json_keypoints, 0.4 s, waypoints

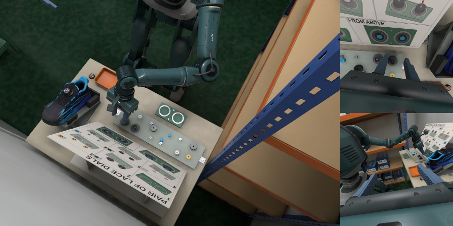R 325 -237 247, 6 97 -22, 100 -6 2, 110. L 589 154 83, 41 -5 -91, -14 -99 -1, 42. Base. Camera 778 473 1015, -30 -16 -94, -50 87 1
{"right": {"points": [316.9, -353.7, 273.1, 259.7, -233.0, 245.5, 389.4, -240.8, 248.1]}, "left": {"points": [540.0, 160.3, 192.1, 585.0, 123.6, 82.5, 593.8, 185.2, 83.2]}, "base": [0.0, 0.0, 0.000]}

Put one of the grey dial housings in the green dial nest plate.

{"right": {"points": [317.0, -353.5, 273.2, 259.8, -232.8, 245.5, 389.5, -240.7, 248.1]}, "left": {"points": [534.9, 167.0, 139.5, 579.3, 130.6, 29.7, 587.7, 192.2, 30.3]}, "base": [0.0, 0.2, 0.000]}
